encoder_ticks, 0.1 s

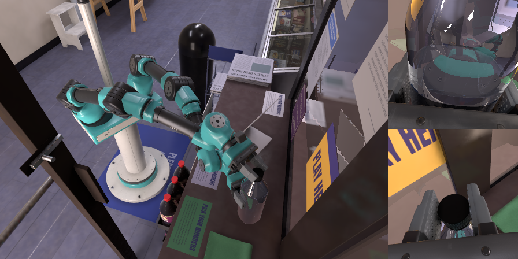R joints -18 65 43 -104 24 -88, 984 -3 1202, 98 -2 -21, -3 -100 -4, 34. L joints -15 74 43 -13 -25 -11, 1002 -2 1059, 94 -34 10, -34 -94 -6, 79. Camera 1132 -396 1801, -49 46 -74, 67 74 1
1838,2793,2534,864,2325,1046,34,1874,2885,2533,1905,1762,1921,79

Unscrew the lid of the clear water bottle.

1889,2760,2565,703,2095,1129,1,1878,2881,2546,1846,1760,1975,70
